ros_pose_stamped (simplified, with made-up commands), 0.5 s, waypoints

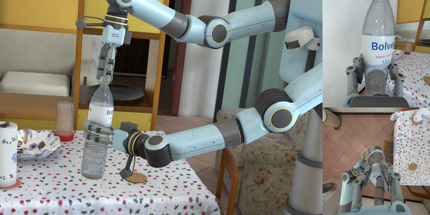R 675 -71 467, 13 11 -99, -4 -99 -12, 26. L 694 -63 321, 58 -82 -3, -81 -57 -13, 57. Camera 959 1350 838, -29 -91 -29, -96 27 10
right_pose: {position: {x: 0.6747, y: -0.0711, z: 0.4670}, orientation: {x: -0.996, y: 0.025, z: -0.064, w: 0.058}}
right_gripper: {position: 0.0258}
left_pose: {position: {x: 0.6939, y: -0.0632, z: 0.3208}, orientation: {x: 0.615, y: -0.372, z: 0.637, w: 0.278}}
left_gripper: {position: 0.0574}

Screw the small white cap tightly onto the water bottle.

right_pose: {position: {x: 0.6739, y: -0.0714, z: 0.4663}, orientation: {x: -0.997, y: 0.025, z: -0.037, w: 0.057}}
right_gripper: {position: 0.0000}
left_pose: {position: {x: 0.6934, y: -0.0628, z: 0.3216}, orientation: {x: 0.615, y: -0.372, z: 0.637, w: 0.279}}
left_gripper: {position: 0.0518}
